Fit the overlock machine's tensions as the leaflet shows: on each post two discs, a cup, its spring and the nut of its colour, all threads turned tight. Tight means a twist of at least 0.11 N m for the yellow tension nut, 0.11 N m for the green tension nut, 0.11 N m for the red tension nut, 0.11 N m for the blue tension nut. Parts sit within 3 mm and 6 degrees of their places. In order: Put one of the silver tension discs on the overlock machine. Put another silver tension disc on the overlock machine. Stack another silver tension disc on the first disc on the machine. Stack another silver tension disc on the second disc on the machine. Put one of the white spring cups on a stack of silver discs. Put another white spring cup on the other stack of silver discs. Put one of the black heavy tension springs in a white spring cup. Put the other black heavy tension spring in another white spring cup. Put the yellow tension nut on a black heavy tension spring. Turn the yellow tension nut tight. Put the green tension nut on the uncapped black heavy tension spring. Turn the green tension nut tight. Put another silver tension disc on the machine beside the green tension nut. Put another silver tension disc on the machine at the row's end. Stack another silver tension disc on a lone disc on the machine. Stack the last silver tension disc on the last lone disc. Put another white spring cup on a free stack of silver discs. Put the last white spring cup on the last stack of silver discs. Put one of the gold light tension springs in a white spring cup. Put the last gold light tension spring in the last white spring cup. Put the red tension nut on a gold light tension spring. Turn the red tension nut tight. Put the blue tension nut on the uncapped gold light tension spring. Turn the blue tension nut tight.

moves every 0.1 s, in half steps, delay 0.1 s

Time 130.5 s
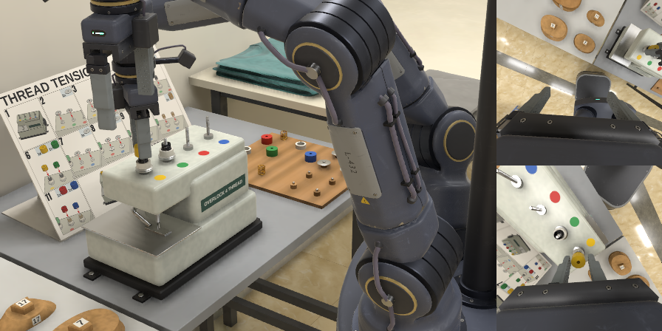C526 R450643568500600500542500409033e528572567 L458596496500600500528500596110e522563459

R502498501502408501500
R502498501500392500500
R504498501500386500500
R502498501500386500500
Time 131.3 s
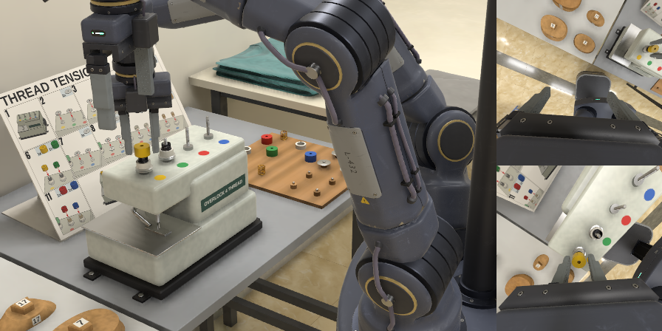C526 R450643568500600500592500539033e527573578 L458596496500600500528500596110e522563459

R502500501500388500500
R502500501500388500500
R502498501500390500500
R502498501500388500500
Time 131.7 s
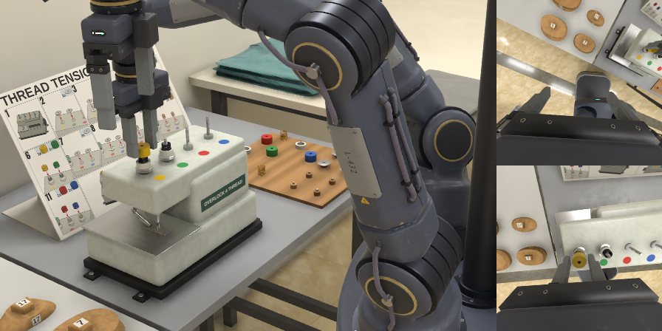C526 R450643568500600500544500590033e526574583 L458596496500600500528500596110e522563459

R502498501500386500500
R502498501499386502500
R503498499499388502500
R504500501502388501500
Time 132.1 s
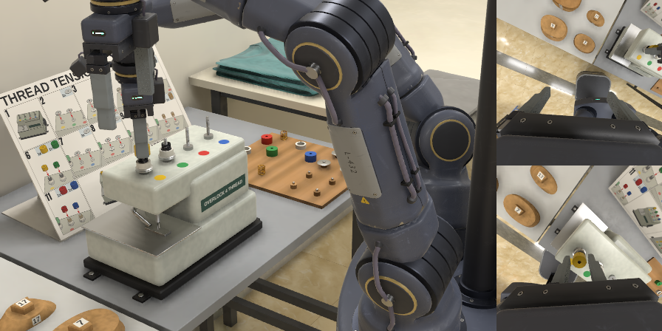C526 R450643568500600499455500589033e526575588 L458596496500600500528500596110e522563459

R502500501502388501500
R502500501500388500500
R503498499500390500500
R502498501502388501500
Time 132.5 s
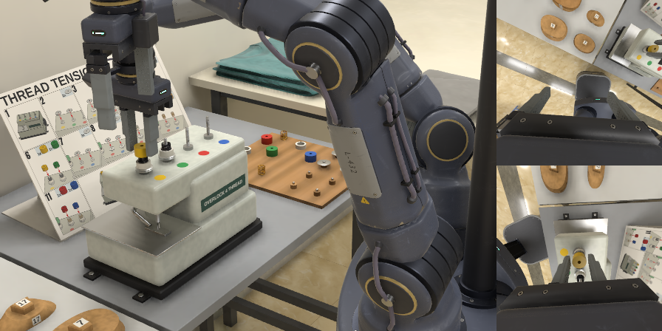C526 R450643568500600500408500539033e524577592 L458596496500600500528500596110e522563459

R502498501502390501500
R502500501500424500500
hold
R503498499500494500500
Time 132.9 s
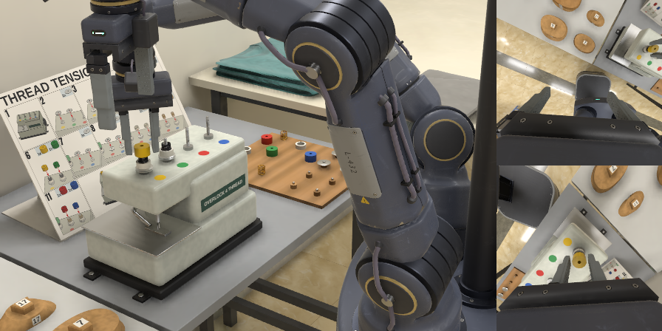C526 R450643568500600500403500475033e524579595 L458596496500600500528500596110e522563459

R503498499500500500484
hold
hold
hold
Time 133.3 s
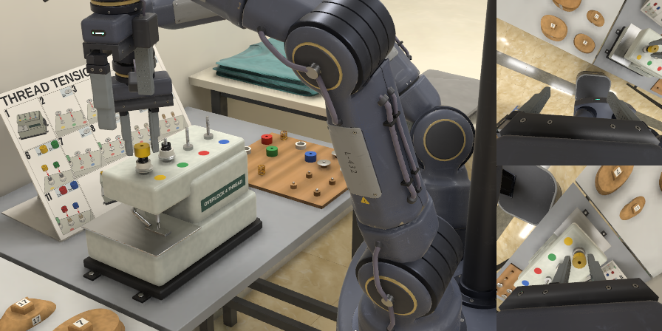C526 R450643568500600500403500475025e523579595 L458596496500600500528500596110e522563459

R502498501500504500500
R502498501500534500500
R502498501500576500490
R502498501500600500500e504494489
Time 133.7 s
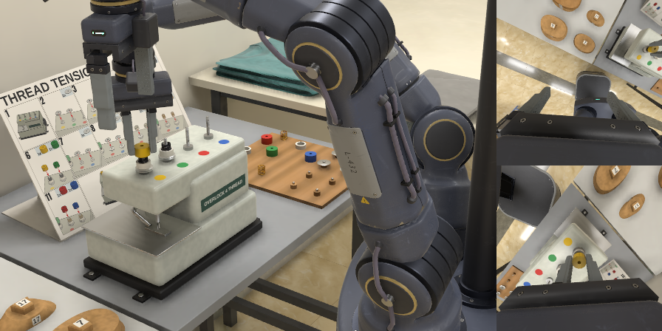C526 R450643568500600500400500491025e524578593 L458596496500600500528500596110e522563459

R504498501500606500500
R504498501500604500500
R504498501500604500500
R504498501500606500500
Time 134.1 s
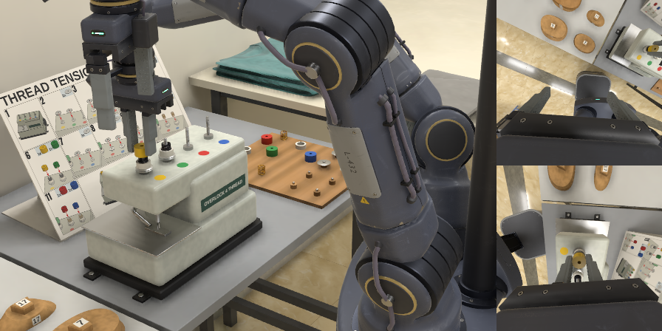C526 R450643568500600500428500569024e525576590 L458596496500600500528500596110e522563459

R503498499500608500500
R503498499500606500500
R503498499500608500500
R503498499500608500500
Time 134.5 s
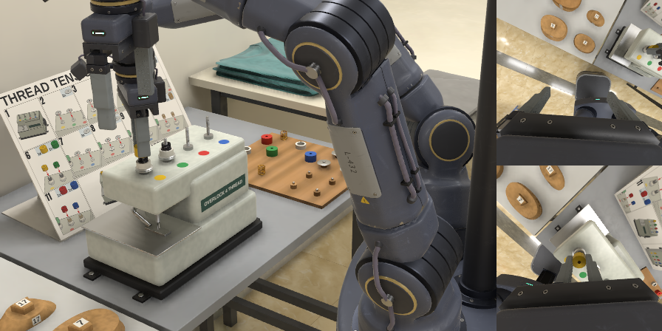C526 R450643568500600500489500599024e526574585 L458596496500600500528500596110e522563459

R503498499500604500500
R502498501500606500500
R503498499500604500500
R503498499499608502500
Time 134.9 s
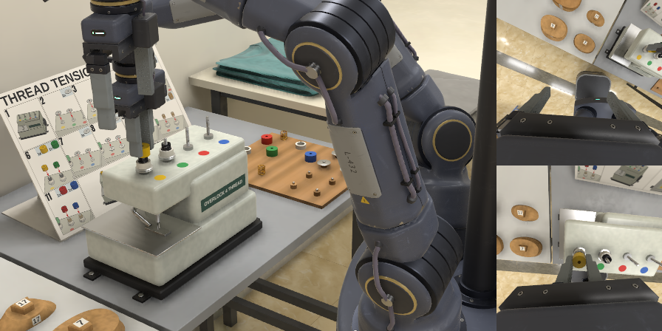C526 R450643568500600500568499573024e527573581 L458596496500600500528500596110e522563459

R503498499499606502500
R503498499498606499500
R503498499497608501500
R503498499499604502500
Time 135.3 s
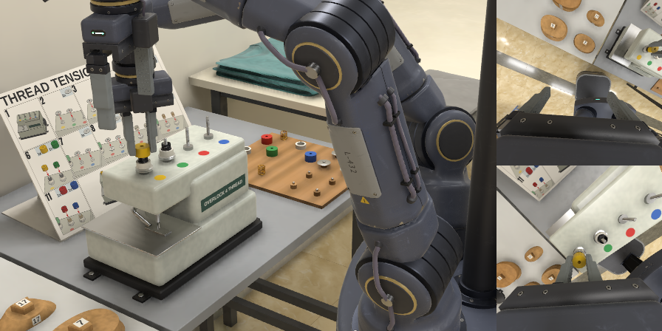C526 R450643568500600500600500506024e527572576 L458596496500600500528500596110e522563459

R503498499500608500500
R503498499500606500500
R503498499499604502500
R503498499499608502500
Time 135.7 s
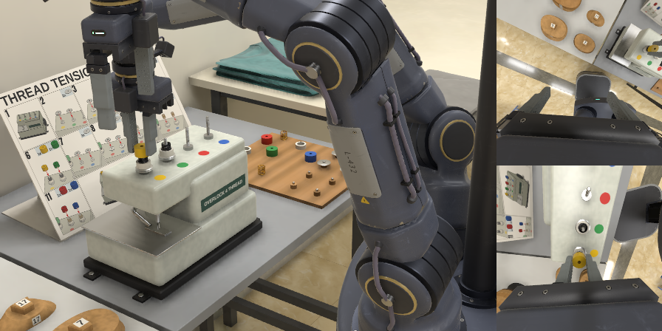C526 R450643568500600500581500442024e527572571 L458596496500600500528500596110e522563459

R503498499500604500500
R503498499500570500500
R503498499500530500500
hold
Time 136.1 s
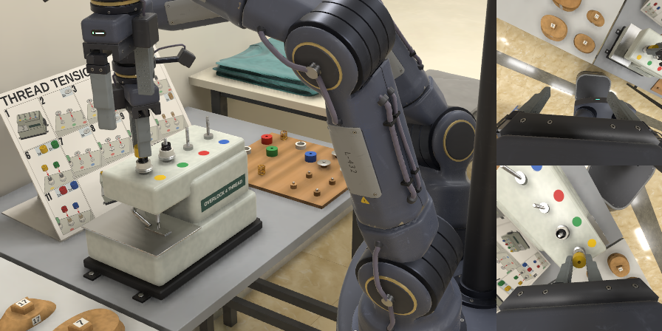C526 R450643568500600500533500406024e528572567 L458596496500600500528500596110e522563459

hold
R503498499500498500510
R503498499500498500509
hold
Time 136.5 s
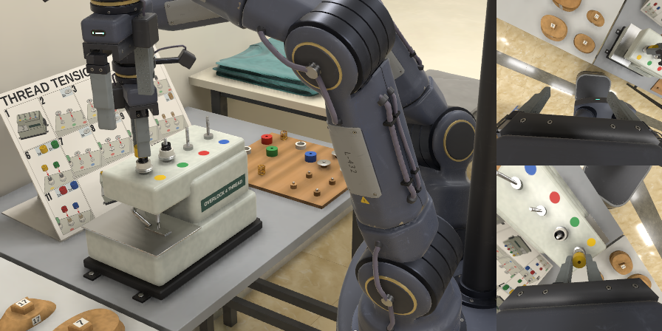C526 R450643568500600500532500405028e528572567 L458596496500600500528500596110e522563459

hold
R503500503
R503500503500486500500
R501500503500470500500
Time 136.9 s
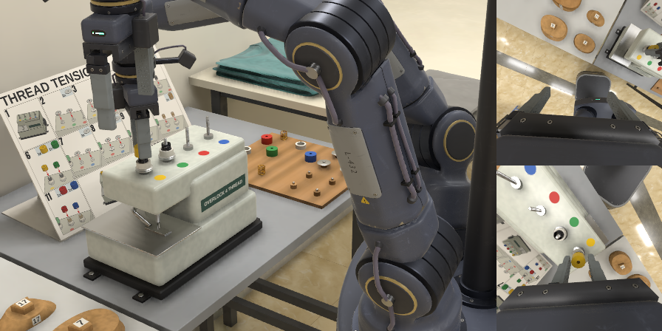C526 R450643568501600500538500408033e528572567 L458596496500600500528500596110e522563459

R501498503500440500500
R502498501499408502500
R502498501499392502500
R504498501500388500500
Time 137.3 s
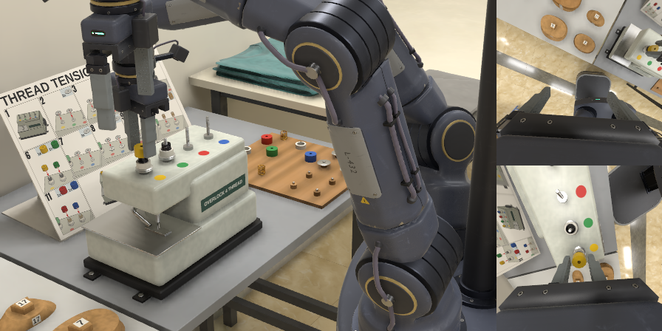C526 R450643568500600500581500442033e528572571 L458596496500600500528500596110e522563459

R504500501500388500500
R503498499500388500500
R503498499500388500500
R502498501502388501500
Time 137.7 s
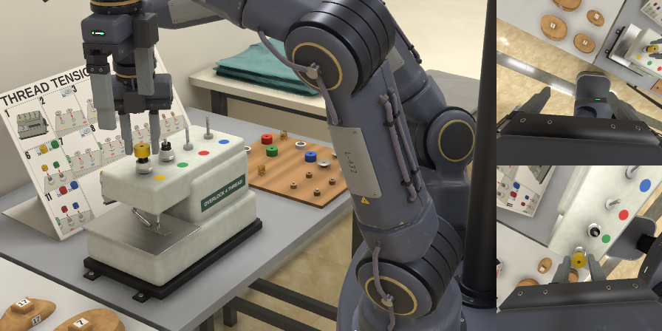C526 R450643568500600500598500519033e527572577 L458596496500600500528500596110e522563459

R502500501500386500500
R502500501500388500500
R502498501500388500500
R502498501500386500500
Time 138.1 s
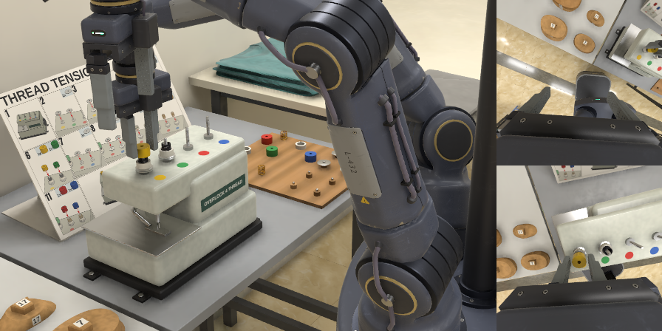C526 R450643568500600500544500590033e527573582 L458596496500600500528500596110e522563459

R502498501500386500500
R502498501500388500500
R503498499502388501500
R503500499502388501500
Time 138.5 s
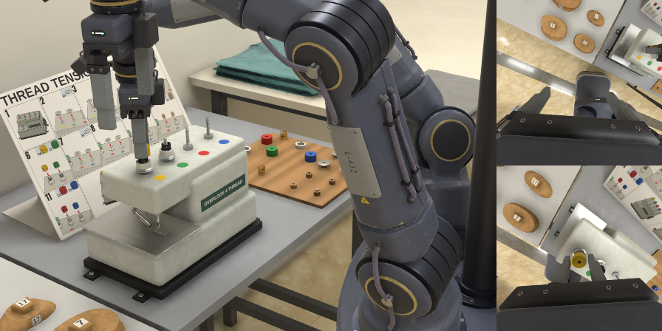C526 R450643568500600500465500594033e526575587 L458596496500600500528500596110e522563459

R502500501500388500500
R502498501500388500500
R502498501500386500500
R504498500500388500500
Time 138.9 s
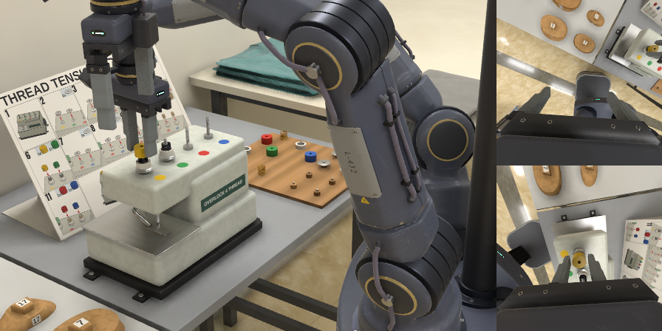C526 R450643568500600500412500548033e525577591 L458596496500600500528500596110e522563459

R504500501500388500500
R502500501500388500500
R500500500500422500500
R502498501500468500500
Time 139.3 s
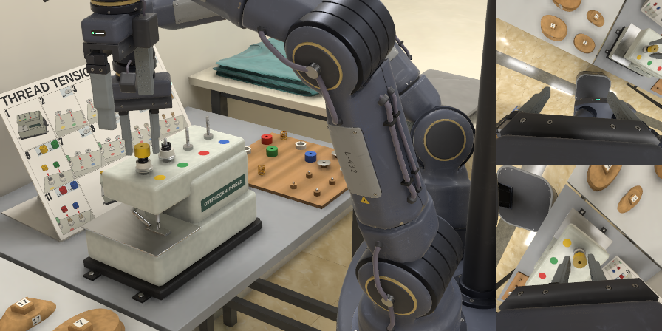C526 R450643568501600500403500476033e523579595 L458596496500600500528500596110e522563459

hold
R502498501499500502485
hold
hold
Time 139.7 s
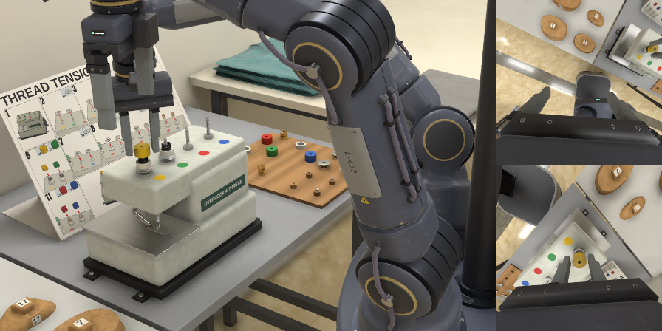C526 R450643568500600500403500475033e524579595 L458596496500600500528500596110e522563459

hold
hold
hold
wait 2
R503498499500504500500
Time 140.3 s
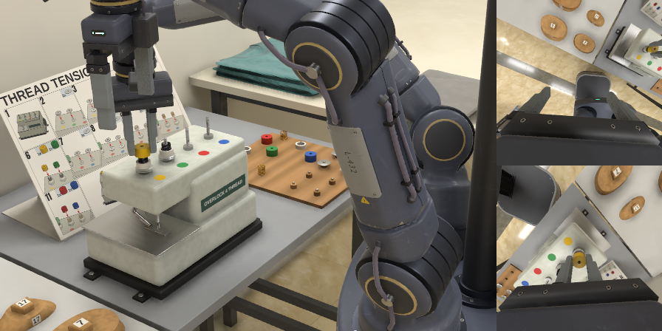C526 R450643568500600500403500475024e524579595 L458596496500600500528500596110e522563459

R503498499500536500500
R503498499500576500490
R503498499500598500500
R503498499500606500500
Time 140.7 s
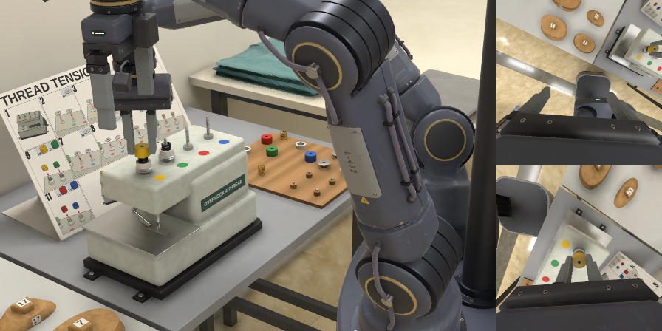C526 R450643568500600500404500529024e524577593 L458596496500600500528500596110e522563459

R503498499500608500500
R502498501500608500500
R503498499500608500500
R503498499498608499500
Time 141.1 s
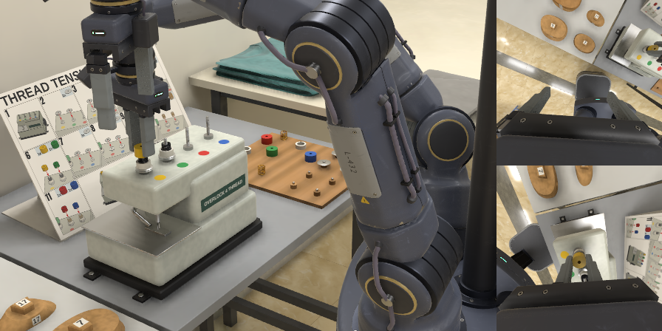C526 R450643568500600500444500583024e525575588 L458596496500600500528500596110e522563459

R503498499498604499500e500498487
R503498499500606500500
R503498499498608499500
R503498499497606501500
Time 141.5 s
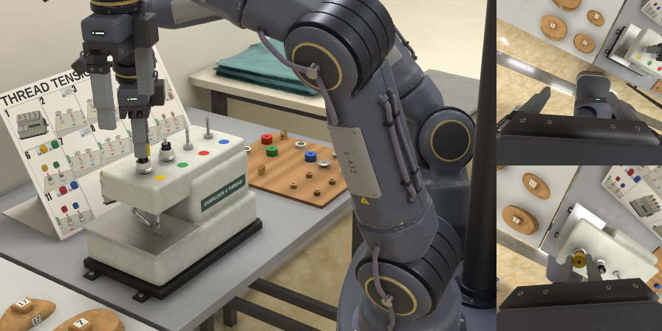C526 R450643568500600500527500596024e526574585 L458596496500600500528500596110e522563460

R503498499499606502500
R503498499500604500500
R503498499500606500500
R503498499499606502500
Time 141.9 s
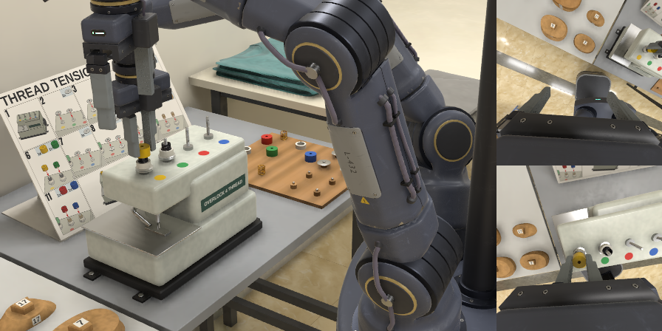C526 R450643568500600500581499558024e527573580 L458596496500600500528500596110e522563460

R503498499499606502500
R503498499497606501500
R503498499499608502500
R503498499500604500500
